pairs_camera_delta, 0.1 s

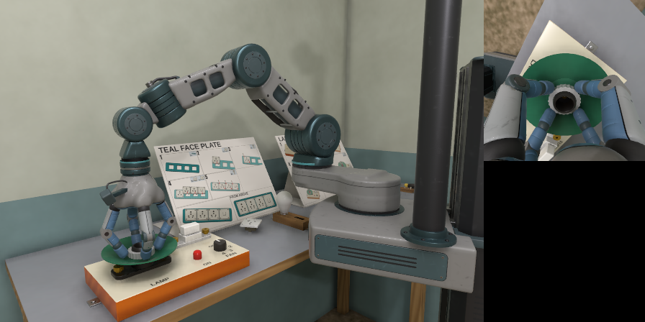R -215 183 715, 2 99 16, -51 -13 85, 53, tips 0 -36 155, 36 0 157, 0 36 156, -36 0 156. Base. Camera 374, -2 -99 -15

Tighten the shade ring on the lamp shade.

position x=+0 y=-1 z=+0 rotation rx=+0.0 ry=-0.1 rz=+0.0 grip=-17 thumb thumb_x=+0 thumb_y=+7 thumb_z=-2 index index_x=-17 index_y=+0 index_z=-7 middle middle_x=+0 middle_y=-18 middle_z=-7 ring ring_x=+16 ring_y=+0 ring_z=-7 | base forward=+0 left=+0 turn_left=+0.0
